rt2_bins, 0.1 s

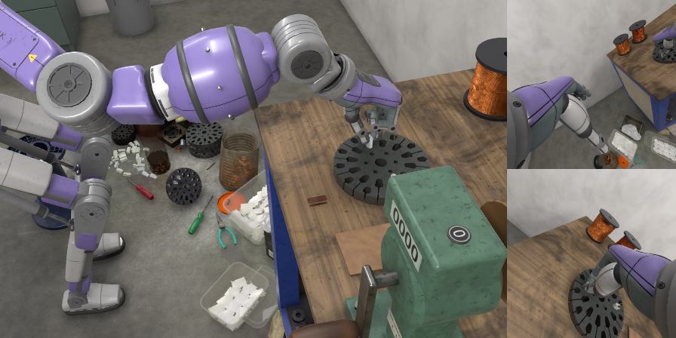R 688 -417 37, 6 -5 -100, 99 11 6, 0, tips 15 39 125, 16 55 126, 6 44 68, -10 41 61. L 482 -61 242, 0 0 -100, -100 0 0, 96, tips 15 12 123, 21 -106 124, 4 -106 125, -13 -107 122. Camera 442 -985 589, 7 70 -71, 98 -18 -8

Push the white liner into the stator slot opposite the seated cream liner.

0 128 128 127 130 129 128 255 128 128 128 128 128 128 128 128 128 128 128 128 128 128 128 128 128 128 0 128 128 128 128 128 128 128 128 128 128 128 128
